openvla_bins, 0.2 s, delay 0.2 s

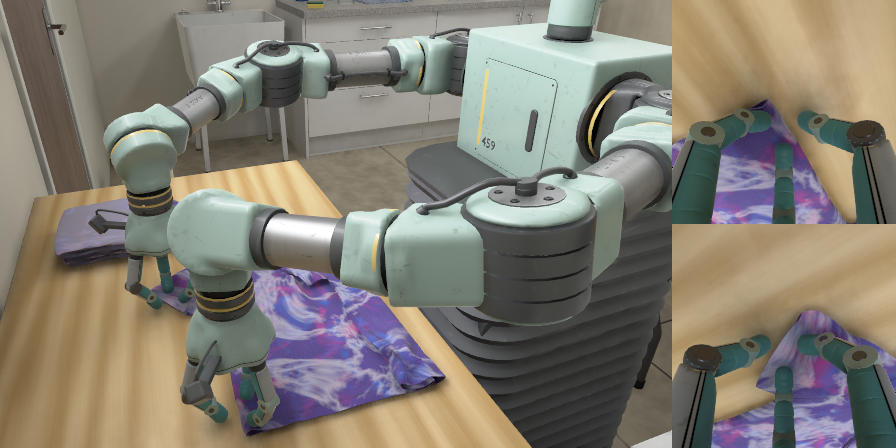R -258 107 817, 0 88 48, 62 -38 68, 29, tips 0 -22 147, 19 11 147, -19 11 146. L -113 214 623, 1 87 49, -93 18 -31, 29, tips 0 23 146, 19 -11 146, -20 -11 146. Base. Camera 509, 0 -87 -49

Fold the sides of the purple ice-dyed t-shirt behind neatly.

128 130 129 128 128 128 52 128 128 128 128 128 128 128 128 128 128 129 129 128 128 128 53 128 128 128 128 128 128 128 128 128 128 128 128
